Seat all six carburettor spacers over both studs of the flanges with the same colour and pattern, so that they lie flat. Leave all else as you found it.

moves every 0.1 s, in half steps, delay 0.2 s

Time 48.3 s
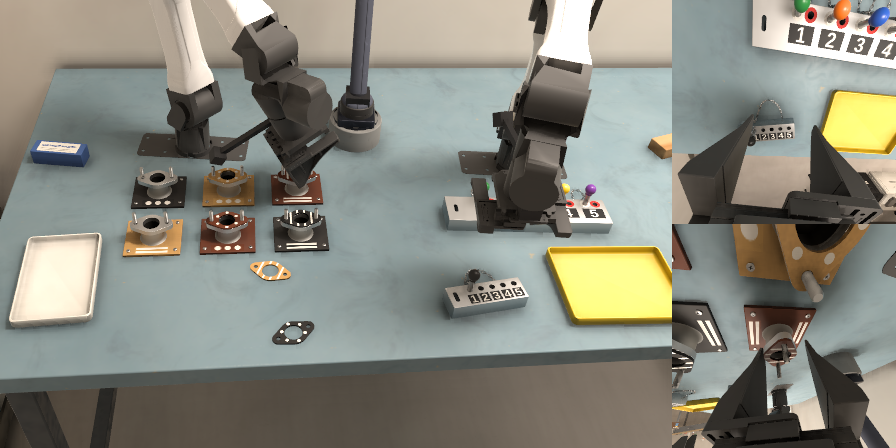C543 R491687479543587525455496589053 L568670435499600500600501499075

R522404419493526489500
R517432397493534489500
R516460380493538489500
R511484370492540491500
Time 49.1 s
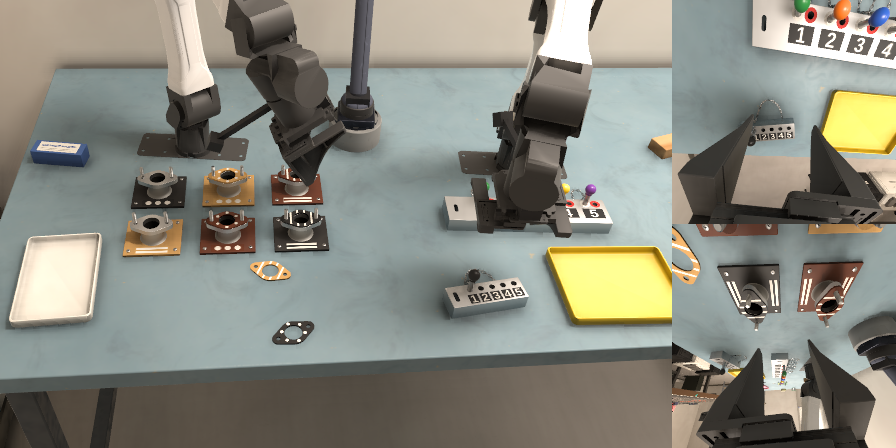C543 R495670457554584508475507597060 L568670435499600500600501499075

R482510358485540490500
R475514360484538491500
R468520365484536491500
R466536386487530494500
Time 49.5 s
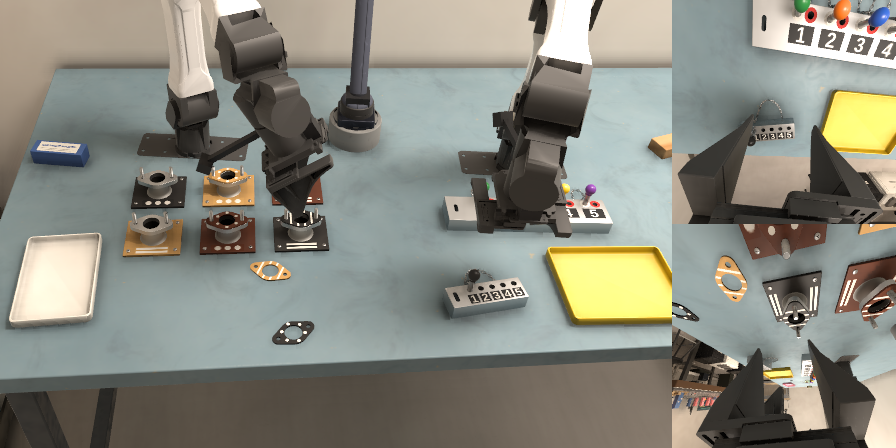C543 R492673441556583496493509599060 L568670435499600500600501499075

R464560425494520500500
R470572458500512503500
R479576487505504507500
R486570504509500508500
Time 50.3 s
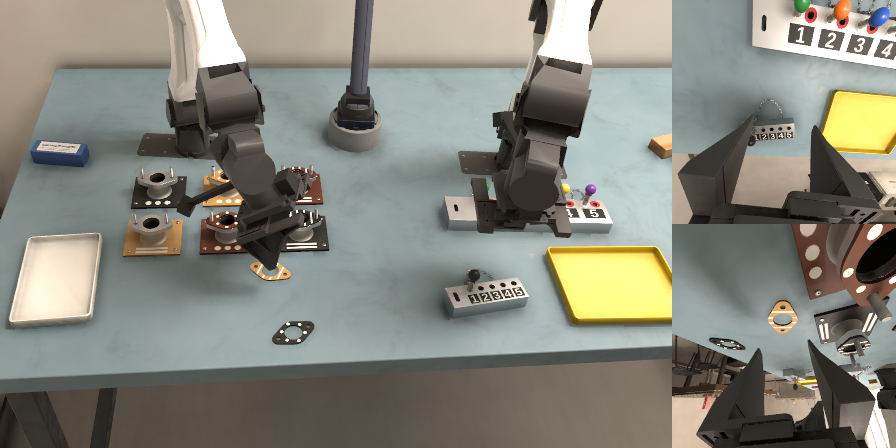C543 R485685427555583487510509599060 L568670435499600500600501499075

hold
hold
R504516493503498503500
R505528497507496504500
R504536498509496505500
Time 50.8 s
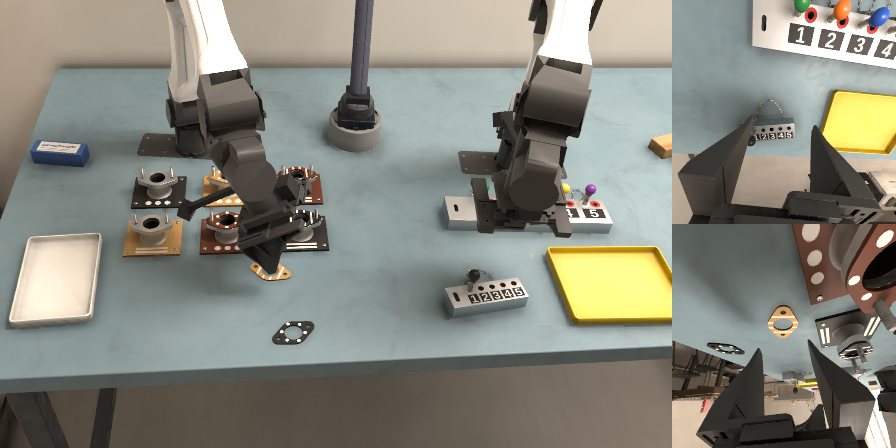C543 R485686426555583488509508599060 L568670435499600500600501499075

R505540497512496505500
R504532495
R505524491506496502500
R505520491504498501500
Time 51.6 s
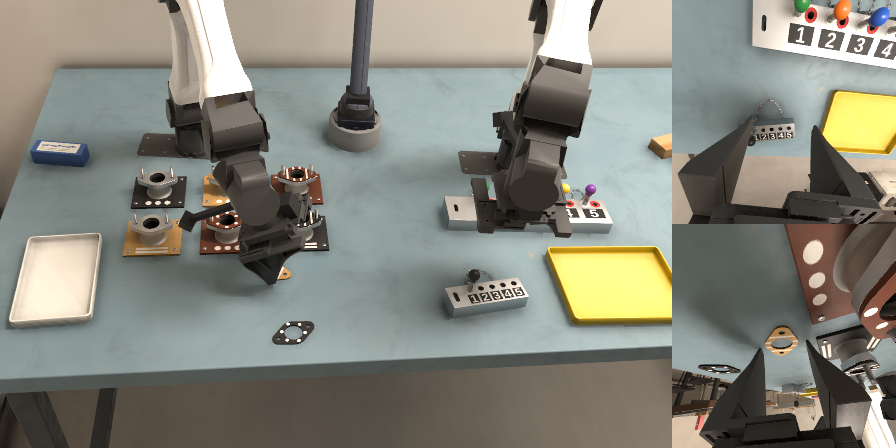C543 R485693427552585495508501600046 L568670435499600500600501499075

hold
hold
R498518499503498503490
hold
hold
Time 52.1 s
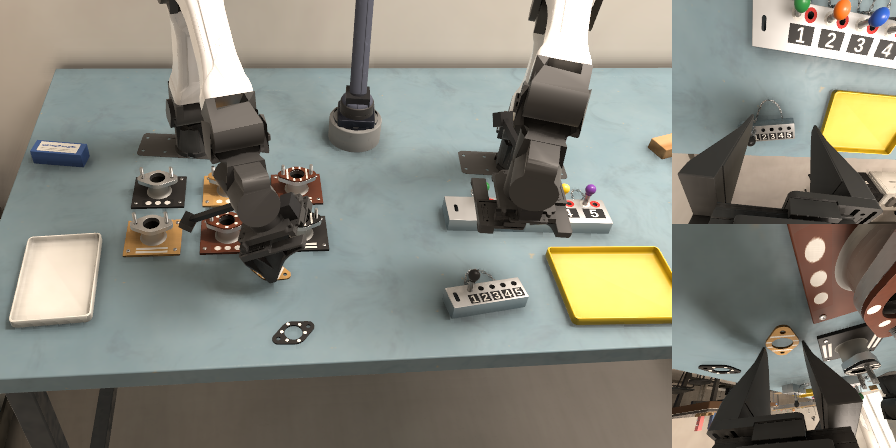C543 R486693427552585495508501600046 L568670435499600500600501499075

hold
hold
R499518502505498504496
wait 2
R493472499503504503490
R483432499502512504500
R472408505508524506500
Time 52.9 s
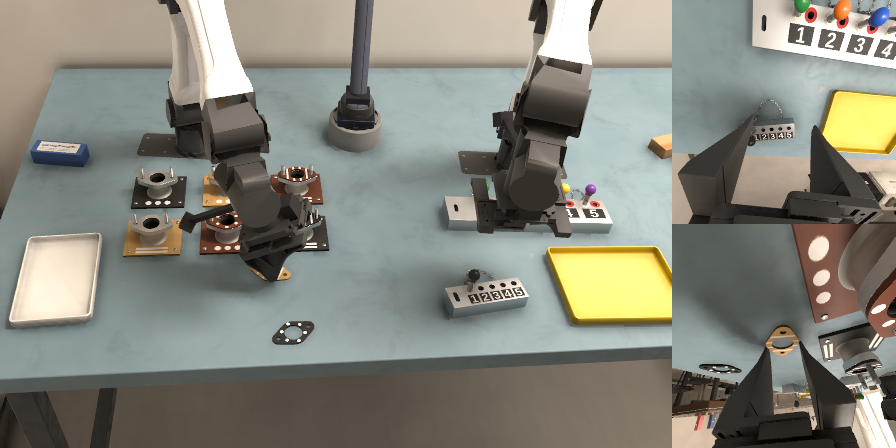C543 R486693427552585495508501600039 L568670435499600500600501499075

R462392507511538512500
R453392509514550515500
R444412516517558517500
R441442523523564519500
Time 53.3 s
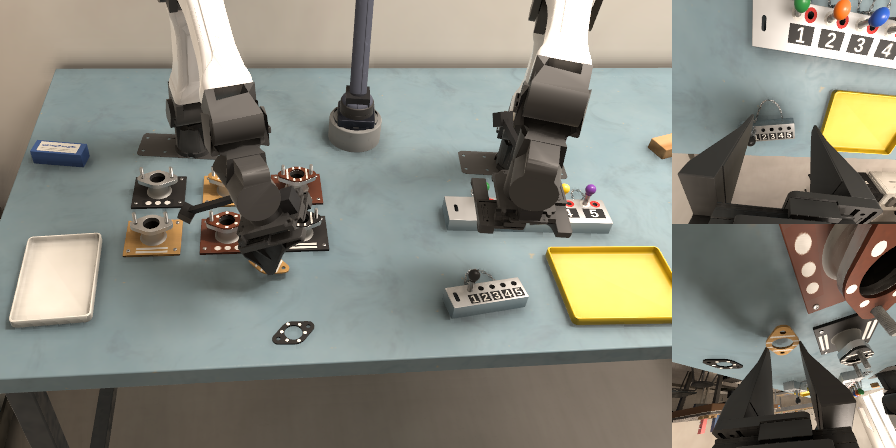C543 R484688427551586495512499599038 L568670435499600500600501499075

R438468529526566519500
R438486536527568521500
R439496537524566521500
R443498536520566520500
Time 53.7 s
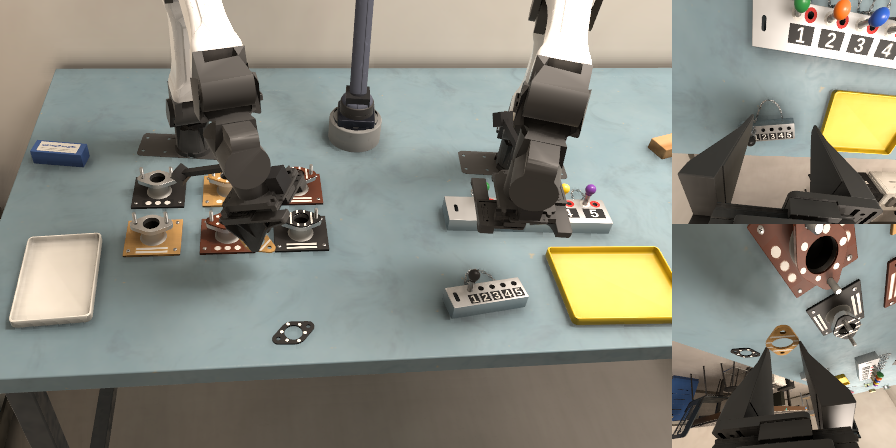C543 R479678428544589490534494594038 L568670435499600500600501499075

R446498533518564518500
R449500532518564518500
R448500530517564517500
R452498525514564517500
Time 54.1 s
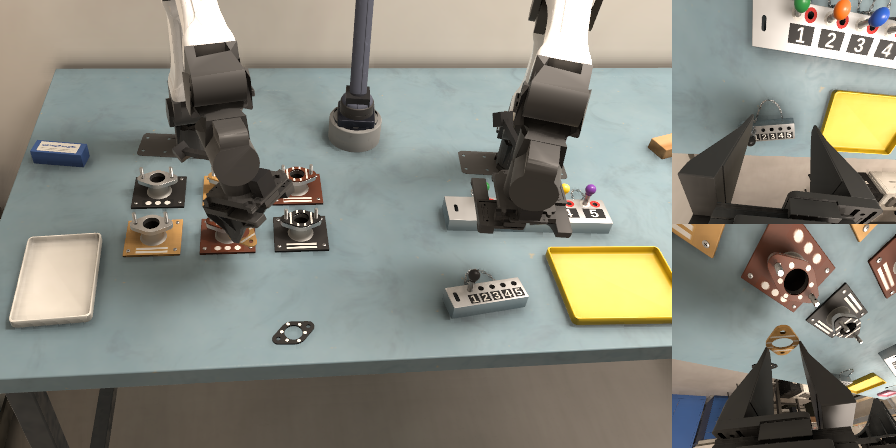C543 R472678431535593488557490582038 L568670435499600500600501499075

R454496526513564516500
R457494526513564516500
R457494526510564516500
R458494525510564516500
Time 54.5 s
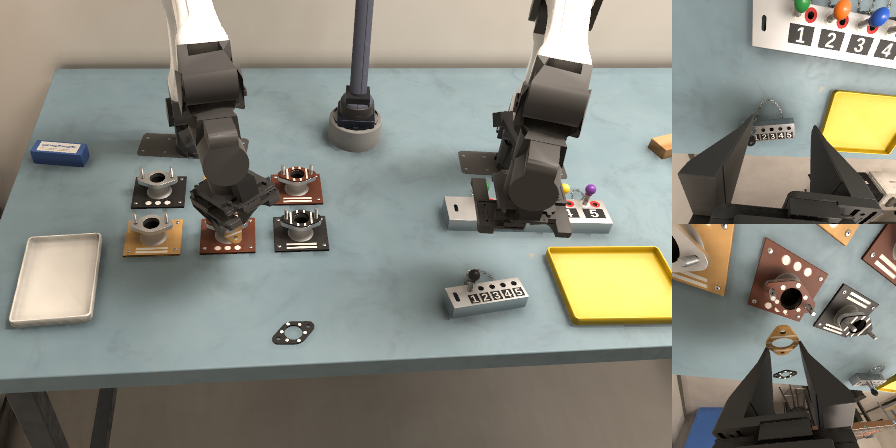C543 R467678433526596487575489565038 L568670435499600500600501499075

R457496526510564516500
R457496526508564515500
R458496525507564516500
R458496525505564515500
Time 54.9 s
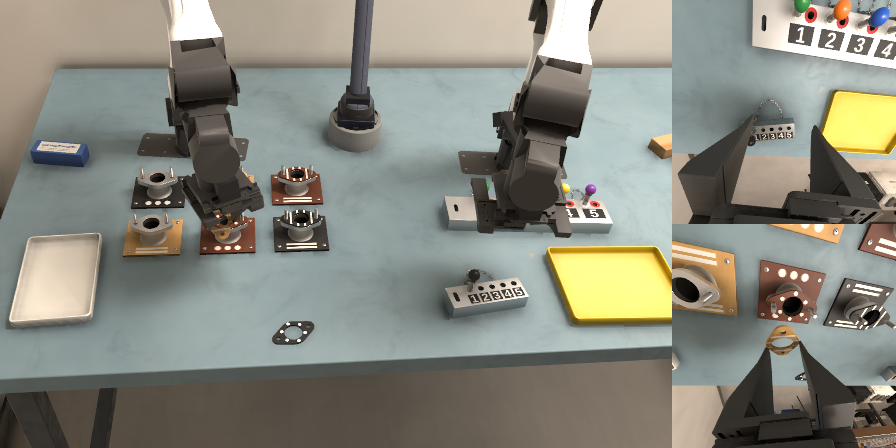C543 R463678434517597485589491545038 L568670435499600500600501499075

R459496523505564515500
R458496522503564515500
R458496522503564515500
R458496522501564517500
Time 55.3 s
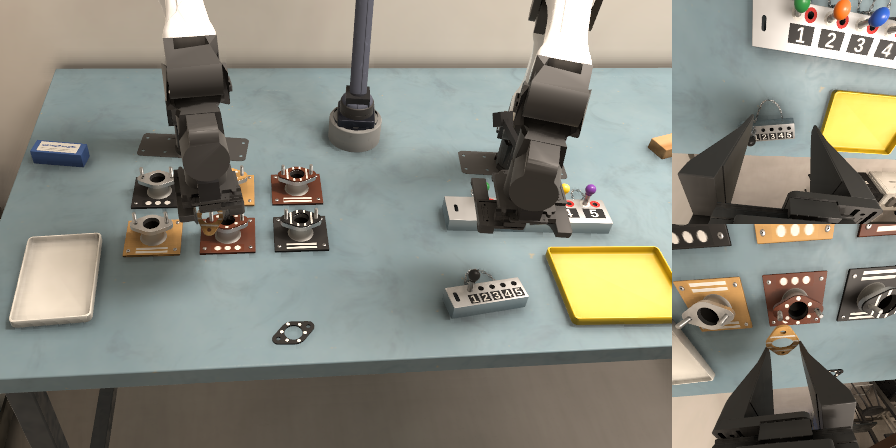C543 R459678436508598484598495522038 L568670435499600500600501499075

R461496522501564517500
R462496520500564516500
R460496519500564516500
R459496520497564516500
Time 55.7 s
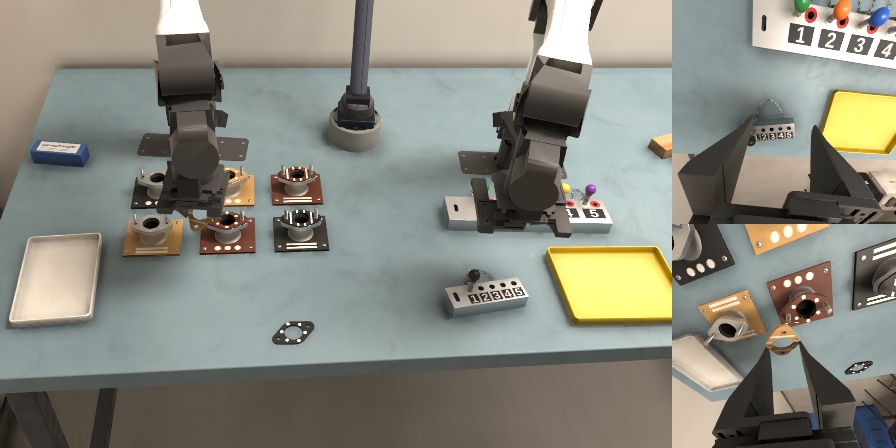C543 R455677437499599484600501497038 L568670435499600500600501499075

R458496519497564516500
R459496517494564516500
R459496517494564516500
R457496516493564518500
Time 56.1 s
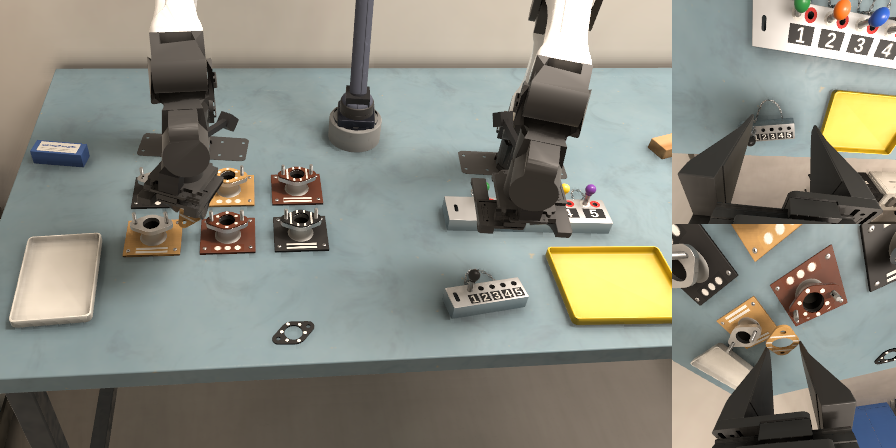C543 R451677438490598485596506473038 L568670435499600500600501499075

R457496516493562518500
R457496516492562519500
R456494515490562518500
R456494515489562519500
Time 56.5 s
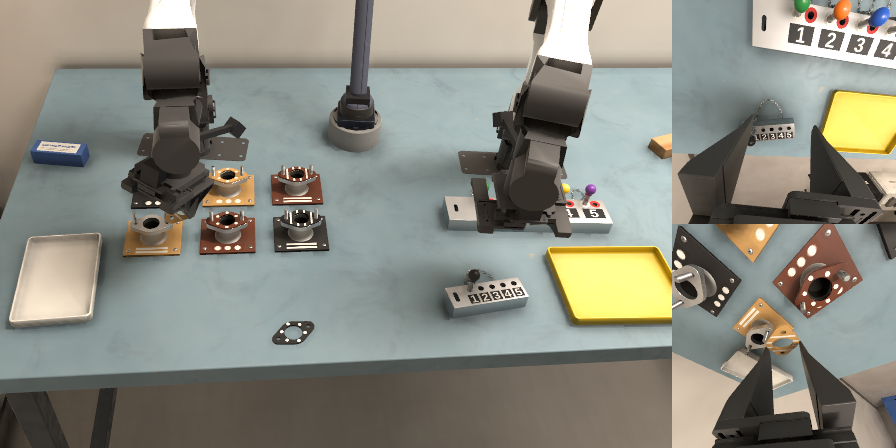C543 R446677439481597486586510450038 L568670435499600500600501499075

R456494515487562518500
R454494514486562520500
R454494514486562520500
R453494512486562520500
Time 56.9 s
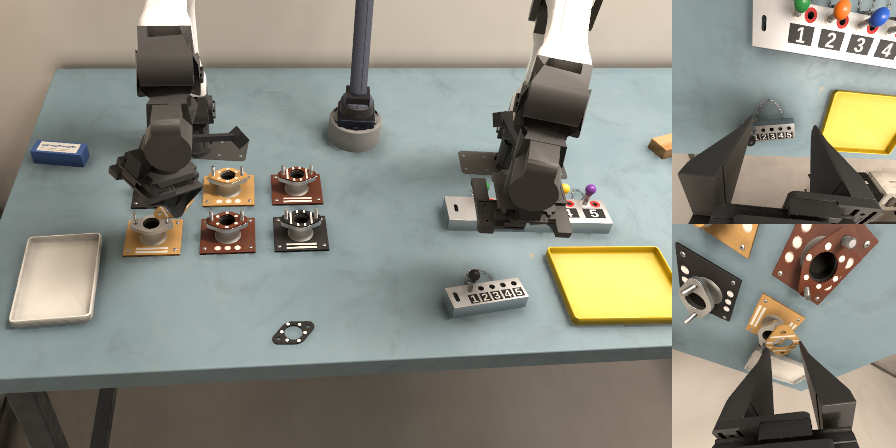C543 R442677440472595487572512431038 L568670435499600500600501499075

R453496512486560520500
R453496512486556520500
R456500515489552517500
R463506516493542515500
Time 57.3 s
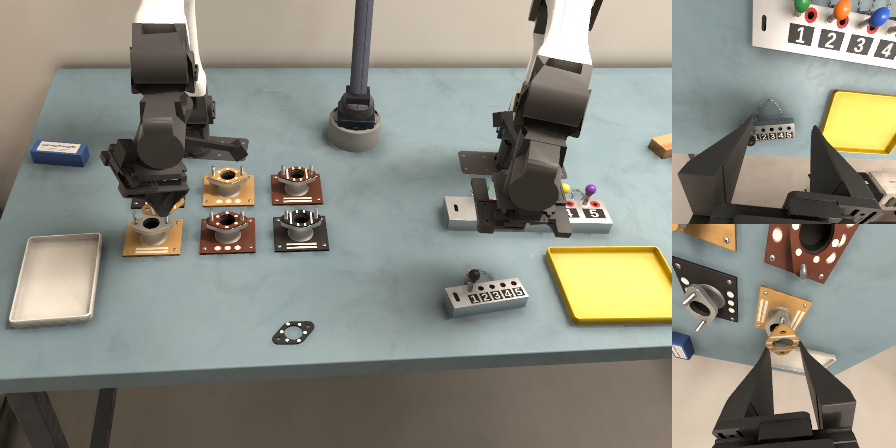C543 R437676440463592490552511416038 L568670435499600500600501499075

R469516518500534513500
R477520517505524510500
R483524517509516508500
hold
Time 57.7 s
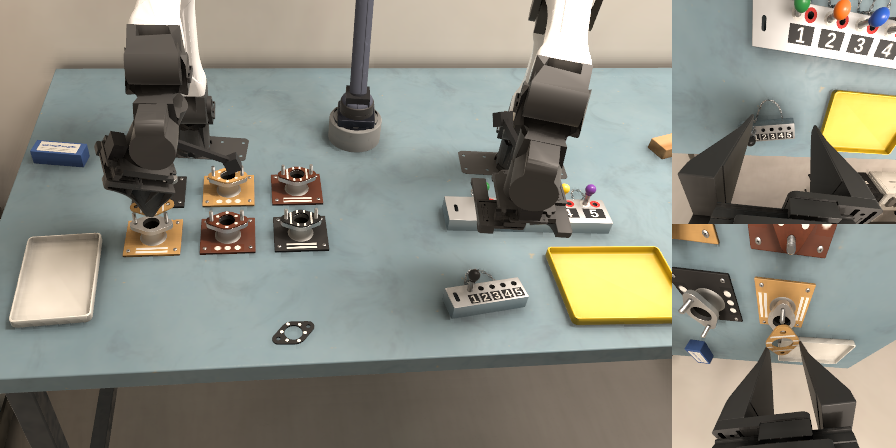C543 R433677441457590493535510407038 L568670435499600500600501499075

R490522515512508505500
R491516513
hold
hold
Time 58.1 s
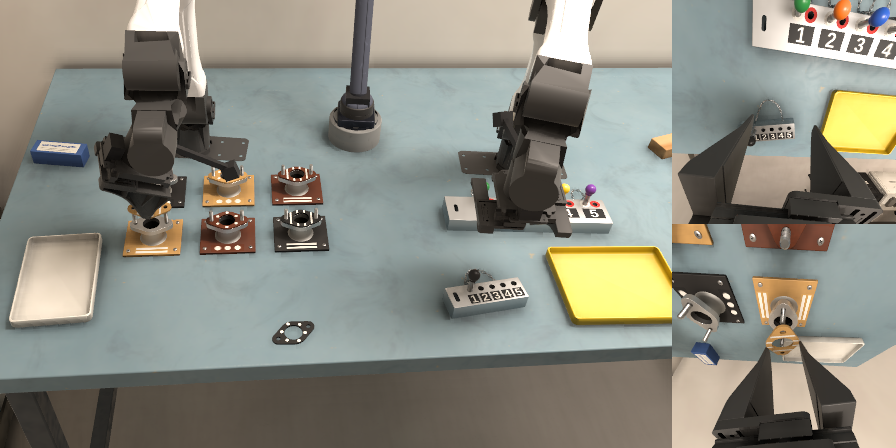C543 R432678441455589497530511405038 L568670435499600500600501499075

hold
hold
R494506498503504503500
R496506486503504500500
R497510485
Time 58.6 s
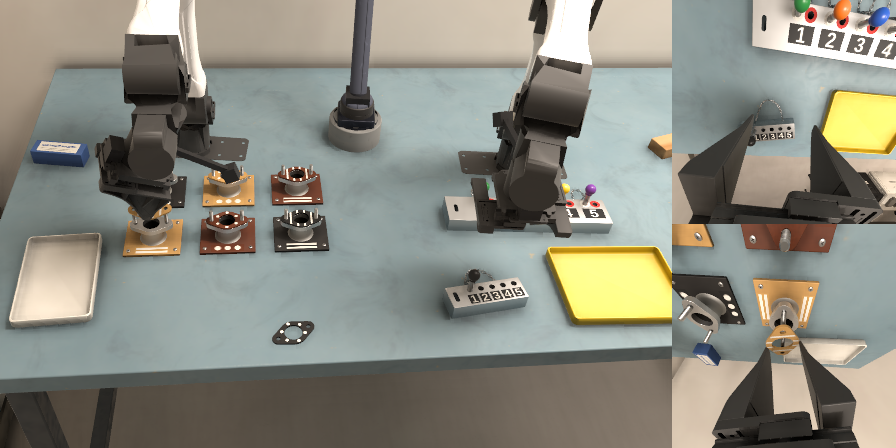C543 R432679441455589498529512405038 L568670435499600500600501499075

R497510485503504500500
R497510485503504500500
R498508487503502500500
R496508489503502500500
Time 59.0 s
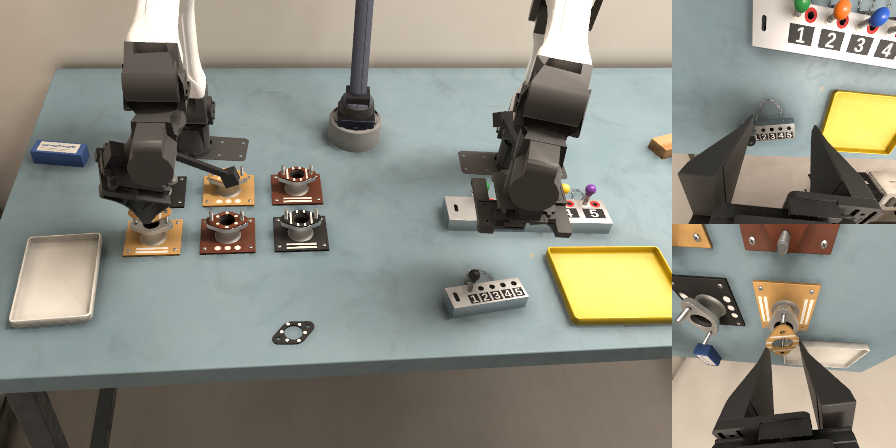C543 R432681441455589500529515405038 L568670435499600500600501499075

hold
hold
R496506505507500501500
R493506518514496502500
